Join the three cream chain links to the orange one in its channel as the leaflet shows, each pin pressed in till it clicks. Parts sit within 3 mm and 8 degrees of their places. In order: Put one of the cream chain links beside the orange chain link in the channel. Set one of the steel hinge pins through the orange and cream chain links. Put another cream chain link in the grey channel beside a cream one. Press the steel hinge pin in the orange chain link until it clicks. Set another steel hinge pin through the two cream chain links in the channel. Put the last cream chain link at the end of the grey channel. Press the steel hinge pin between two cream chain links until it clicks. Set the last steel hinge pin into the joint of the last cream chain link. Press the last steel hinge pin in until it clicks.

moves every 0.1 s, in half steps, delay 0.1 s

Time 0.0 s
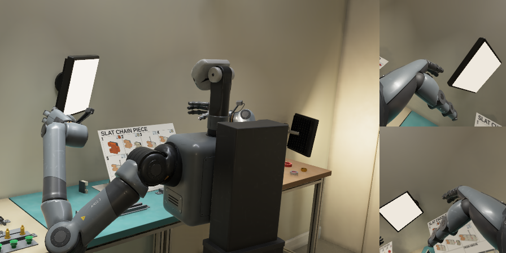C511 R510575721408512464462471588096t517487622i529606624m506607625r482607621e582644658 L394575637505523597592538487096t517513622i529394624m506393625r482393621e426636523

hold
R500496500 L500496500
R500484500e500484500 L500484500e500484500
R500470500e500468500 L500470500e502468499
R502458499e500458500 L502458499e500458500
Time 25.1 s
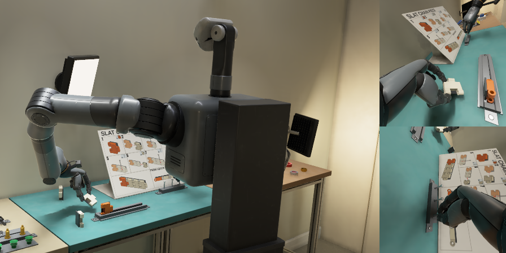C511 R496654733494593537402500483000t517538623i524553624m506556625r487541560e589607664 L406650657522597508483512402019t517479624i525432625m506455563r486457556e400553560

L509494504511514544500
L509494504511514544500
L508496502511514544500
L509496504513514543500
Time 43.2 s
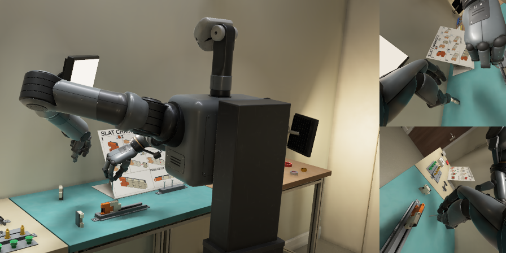C511 R434630646470592525420490441000t517538624i524553624m506555625r487541560e551614658 L399611654479594529466521408034t517478623i526428624m506428625r487460566e406537535

R494518490 L463514523496524509500
R496518493503500501500 L462516526495524507500e486510545
R497514495503500501500 L463522532493530508500e482532549
R498506497 L460540543494540510500e478558566
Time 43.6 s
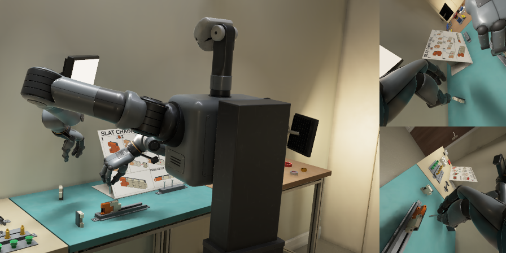C511 R433634644470591527420491441000t517538624i524553624m506555625r487541560e550615657 L390616661479593530444514418034t517478623i526428624m506428625r487460566e403539546

L457554554500548512500
L460566555502550512500
L466570554506550515500
L472572548508548518500
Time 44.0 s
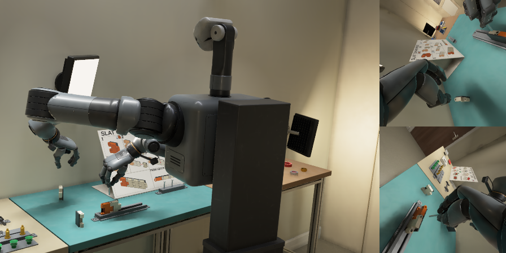C511 R433634644470591527420491441000t517538624i524553624m506555625r487541560e550615657 L382630674483590540417509445034t517478623i526428624m506428625r487460566e400556564

L479570540511544519500
L485562529513536518500
L489554520512528516500
L491544512511518512500
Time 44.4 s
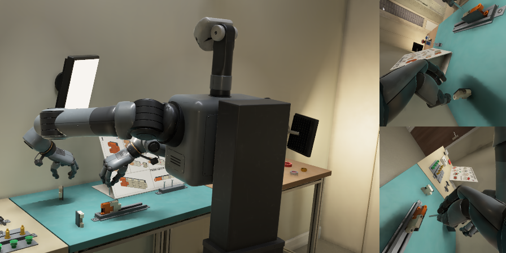C511 R433634644470591527420491441000t517538624i524553624m506555625r487541560e550615657 L380643680484584551405502468034t517478623i526428624m506428625r487460566e405570579

Rt501505499r500500499 L495532507509510508500
Le503504510
L498502501501502502500
L500498500
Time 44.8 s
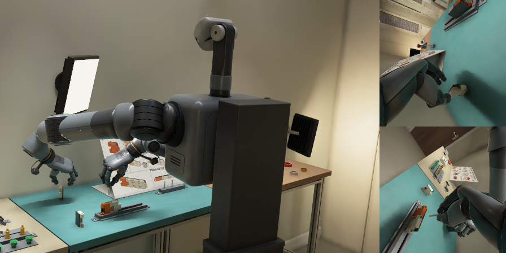C511 R433634644470591527420491441000t518539624i524554624m506555625r487541559e550615657 L379646681484582554404500471034t517478623i526428624m506428625r487460566e406573582

hold
R505506497501500497500
R521516493500500491500
R526520490499500489500
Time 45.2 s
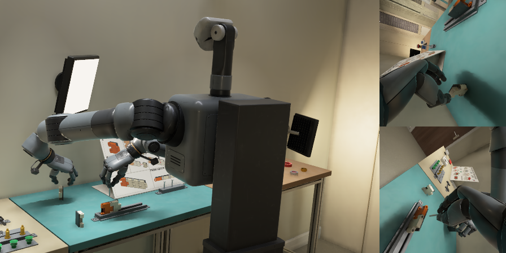C511 R436636643474593527420494441000t518539624i524554624m506555625r487541559e551615657 L379646681484582554404500471034t517478623i526428624m506428625r487460566e406573582

R513516495
R500512500
Rt499504499
hold
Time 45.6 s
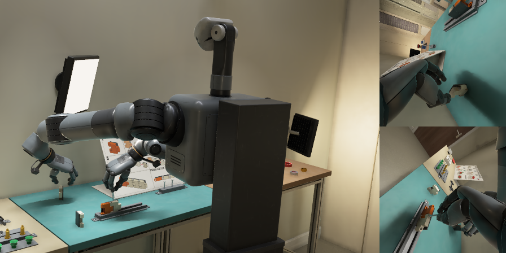C511 R436639643475593527420495441000t518539624i524554624m506555625r487541559e552616657 L379646681484582554404500471034t517478623i526428624m506428625r487460566e406573582

hold
hold
R496504500
R492508502
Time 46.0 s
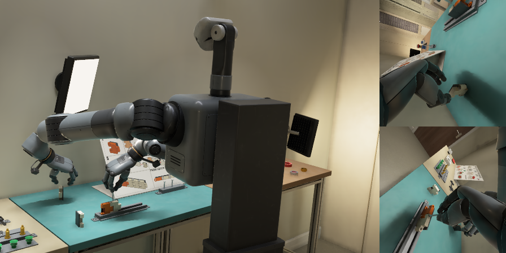C511 R436639643475593527420495441000t517538624i524554624m506555625r487541559e552616657 L379646681484582554404500471034t517478623i526428624m506428625r487460566e406573582

R490510503
R492508502
R497508499
R502508499
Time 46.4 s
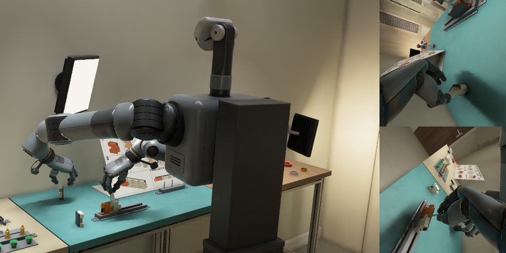C511 R435641643475593527420495441000t517538624i524554624m506555625r487541559e551616656 L379646681484582554404500471034t517478623i526428624m506428625r487460566e406573581

hold
hold
hold
R501506502 L489520501
R501512502t499503499m500496498 L483538503t500498500i500501500m500503500
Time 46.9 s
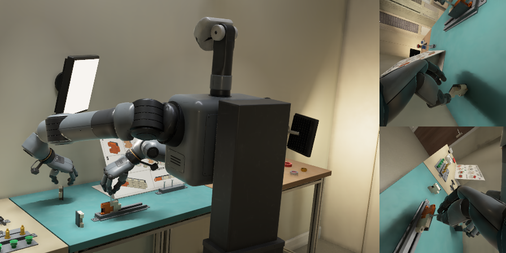C511 R435642643475593527420495441000t517538624i524554624m506555625r487541559e551616656 L378648681484582554404500472034t517478623i526428624m506428625r487460566e407574583

R501512502t500501500m500499500 L489542501t500496500i500504500m500505500
R500508500t500499500i500501500m500501500 L497532502t500496500m500505500
Rt500499500i500502500 L499522498t500496500i500504500m500505500
Rt500498500i500503500m500502500 L499514498t500497500i500503500m500505500
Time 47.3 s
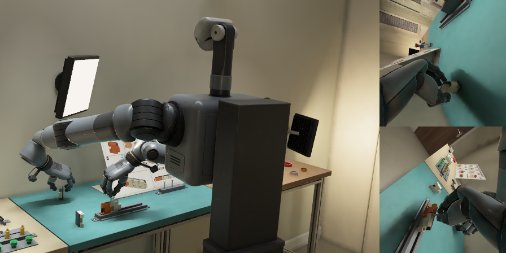C511 R435644643475593527420495441002t517537624i524554624m506557625r487541559e552616656 L377655681484583554404500472025t517474623i525432624m506433625r487460566e411579589

Rt500498500i500503500m500502500 L500508500t500497500i500504500m500505500
R500498500t500494499i501506500m500506499r500500501 Lt500497500m500505500
R500492500t500492499i501508500m500508499r500499504 Lt500497500i500504500m500505500
R501484502i501507501m500506500r500499505 Lt500496500i500504500m500505500
